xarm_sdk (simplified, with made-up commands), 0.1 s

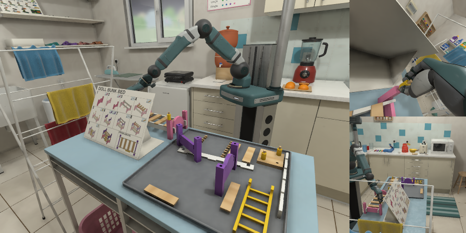R 740 -97 146, 20 -5 -98, 97 -14 20, 11, tips 15 34 125, 21 60 126, 4 59 126. Base. Camera 850 930 462, -32 -87 -37, -93 36 -4
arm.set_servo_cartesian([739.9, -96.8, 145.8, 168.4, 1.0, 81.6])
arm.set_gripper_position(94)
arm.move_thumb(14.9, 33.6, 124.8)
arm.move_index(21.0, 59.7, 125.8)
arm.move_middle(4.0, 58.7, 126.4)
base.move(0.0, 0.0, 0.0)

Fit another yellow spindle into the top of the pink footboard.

arm.set_servo_cartesian([741.0, -96.7, 141.7, 168.4, 1.0, 81.6])
arm.set_gripper_position(0)
arm.move_thumb(14.5, 43.7, 121.8)
arm.move_index(20.5, 53.9, 124.0)
arm.move_middle(4.4, 53.9, 124.5)
